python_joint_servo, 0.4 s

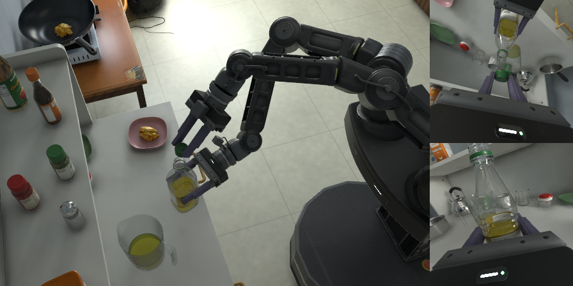R joints 48 72 42 104 -31 -43 130, 717 -139 855, 95 28 -17, 28 -96 0, 72. L joints -67 82 -72 47 18 59 53, 687 -139 1065, 68 25 -69, -34 94 0, 35. Torso joints 548. Camera 801 536 2048, -16 -55 -82, -95 31 -1
right.servo_j([0.829, 1.249, 0.738, 1.823, -0.535, -0.749, 2.269])
right.gripper.move(0.072)
left.servo_j([-1.164, 1.423, -1.259, 0.812, 0.310, 1.036, 0.925])
left.gripper.move(0.035)
torso.move(0.548)

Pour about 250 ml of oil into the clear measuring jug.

right.servo_j([0.826, 1.247, 0.737, 1.824, -0.530, -0.750, 2.265])
right.gripper.move(0.067)
left.servo_j([-1.137, 1.486, -1.236, 0.806, 0.313, 0.980, 0.966])
left.gripper.move(0.000)
